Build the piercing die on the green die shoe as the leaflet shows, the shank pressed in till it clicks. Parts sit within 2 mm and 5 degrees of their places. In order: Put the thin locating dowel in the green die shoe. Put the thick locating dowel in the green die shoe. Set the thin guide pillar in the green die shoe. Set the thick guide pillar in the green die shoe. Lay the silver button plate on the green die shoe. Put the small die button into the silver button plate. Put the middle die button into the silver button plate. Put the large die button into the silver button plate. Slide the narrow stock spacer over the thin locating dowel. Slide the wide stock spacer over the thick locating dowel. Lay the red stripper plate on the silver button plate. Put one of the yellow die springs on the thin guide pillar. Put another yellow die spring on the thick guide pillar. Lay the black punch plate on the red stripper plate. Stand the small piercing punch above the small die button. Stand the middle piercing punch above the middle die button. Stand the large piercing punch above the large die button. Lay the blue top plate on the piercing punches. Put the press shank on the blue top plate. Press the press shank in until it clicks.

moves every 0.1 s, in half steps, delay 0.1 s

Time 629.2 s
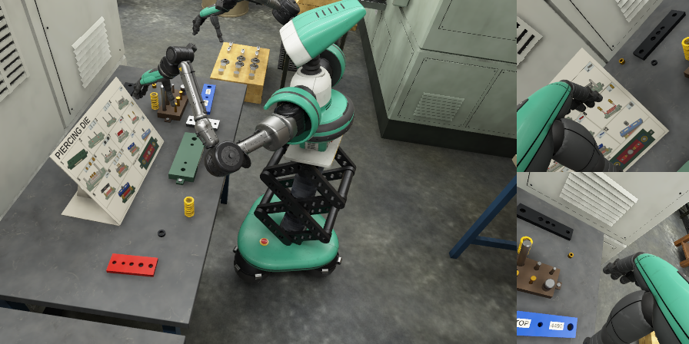C544 R468671609499600500407499537096t515488623i521606624m504606625r487607622l472604602e548656655 L435685511500600500593500464096t515512623i521394624m504394625r487393622l472396602e496688447

hold
R502492500 L502492500
R504476499e500488496 L504476499e497492508
R504458499500500502500e501474494 L504458499500500502500e496482514
R504446499e505458491 L504446499e498468516
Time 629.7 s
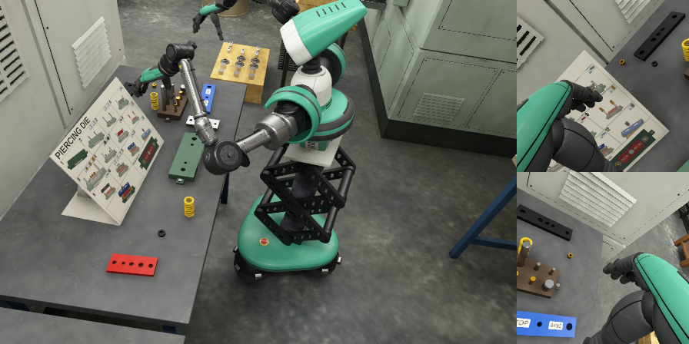C544 R468667609499600500407499537096t515488623i521606624m504606625r487607622l472604602e548655654 L436681511500600500593500464096t515512623i521394624m504394625r487393622l472396602e496687448

R504444499e505454489 L504444499500500500500e496466518
R500452498e505458489 L500452500e498466516
R496458500e505460491 L496460501e498466514
R496466501e505464493 L496466501e501470512
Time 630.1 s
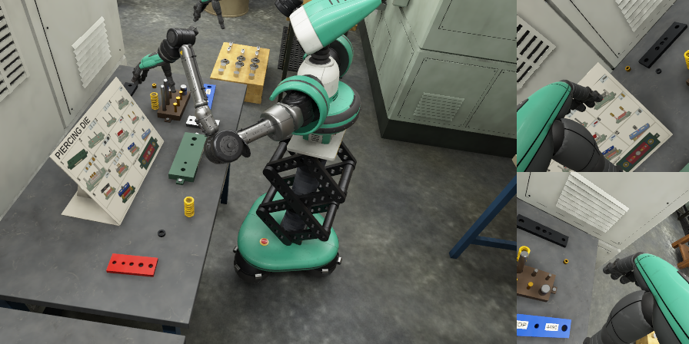C544 R469656608498600500407499537096t515488623i521606624m504606625r487607622l472604602e549646652 L436670510499600500593501464096t515512623i521394624m504394625r487393622l472396602e495680451

R498472502e505468495 L498470502e503474510
R498484502500500498500e504474499 L498482502e505480507
Re500490500 L500496500e501494506
hold
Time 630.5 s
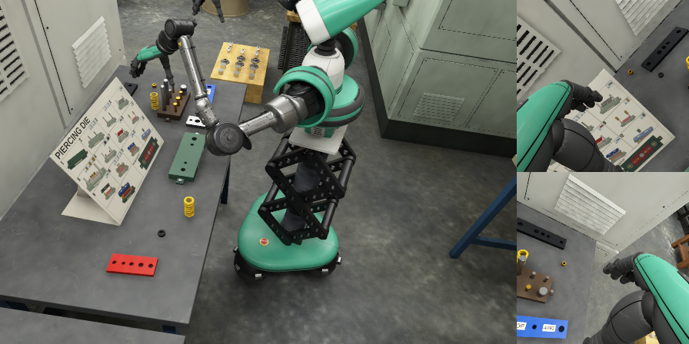C544 R468651609499600500407500537096t515488623i521606624m504606625r487607622l472604602e550638651 L436664511499600500593501464096t515512623i521394624m504394625r487393622l472396602e495674453

L498502502500500498500
L498496502
hold
B500500502
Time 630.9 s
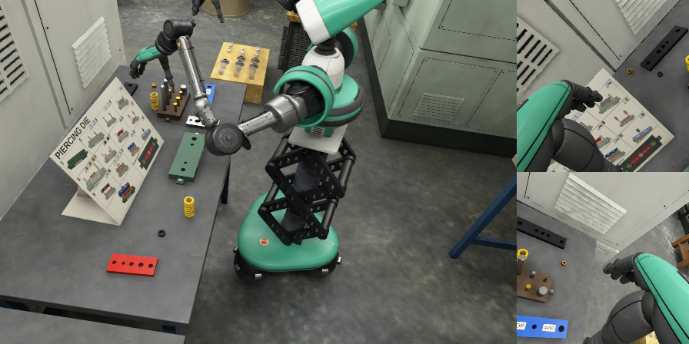C544 R468651609500600500407500537096t515488623i521606624m504606625r487607622l472604602e549639651 L435665511500600500593500464096t515512623i521394624m504394625r487393622l472396602e495675454

B501499507
B502498516
B503497526
R498500502 B504497536
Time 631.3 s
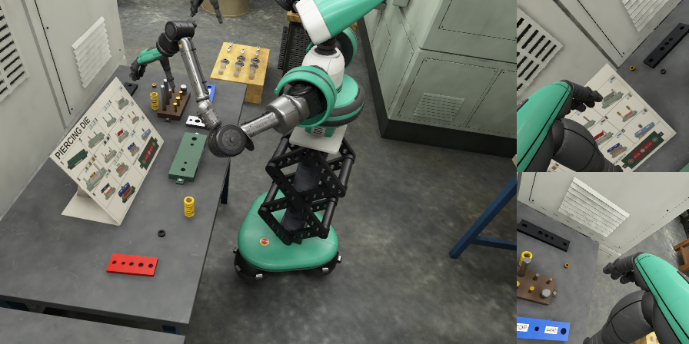C544 R466651606499600500406500534096t515488623i521606624m504606625r487607622l472604602e547639651 L436665507500600500594500467096t515512623i521394624m504394625r487393622l472396602e497675452

B505496544
B506495551
B507494558
B507494565
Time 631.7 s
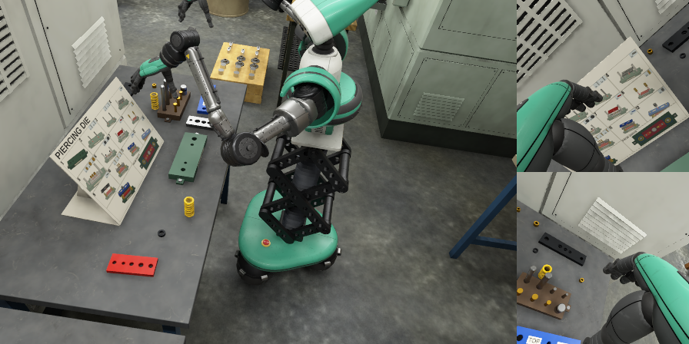C544 R456651592500600500402500521096t515488623i521606624m504606625r487607622l472604602e532639648 L441665489500600500598500480096t515512623i521394624m504394625r487393622l472396602e508675445

B508493570
B509493575
B510493578
B509493581
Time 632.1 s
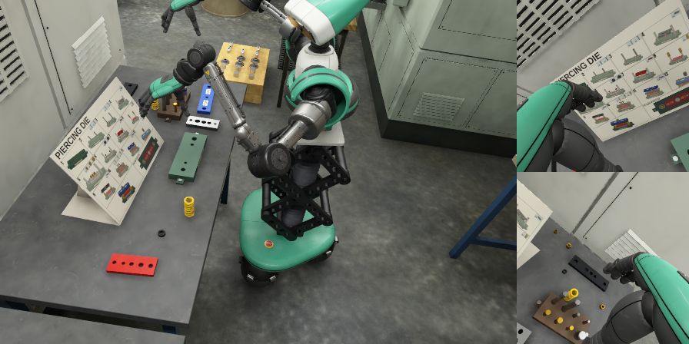C544 R447651567500600500400500500096t515488623i521606624m504606625r487607622l472604602e510639639 L454665464500600500600500502096t515512623i521394624m504394625r487393622l472396602e528675435

B509492582
B510492582
B510492581
B509493579
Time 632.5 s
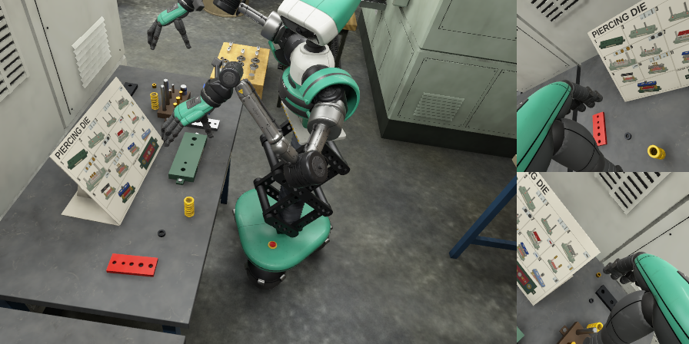C544 R443651538500600500403500475096t515488623i521606624m504606625r487607622l472604602e486639622 L475665440500600500597500526096t515512623i521394624m504394625r487393622l472396602e553675429

B509493576
B509493572
B508494567
B507494560
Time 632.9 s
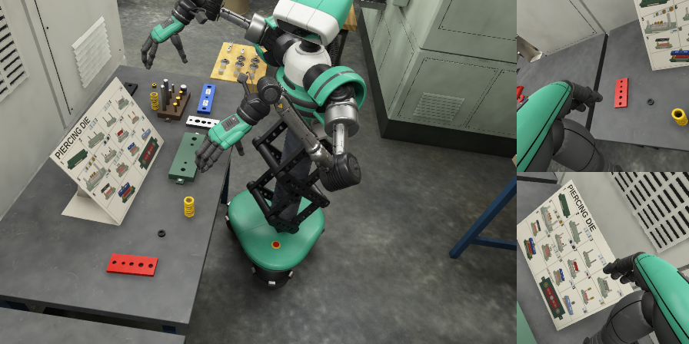C544 R445651511500600500411500454096t515488623i521606624m504606625r487607622l472604602e468639602 L498665422500600500588500547096t515512623i521394624m504394625r487393622l472396602e577675430

B506495553
B505495546
B504496538
B503497530
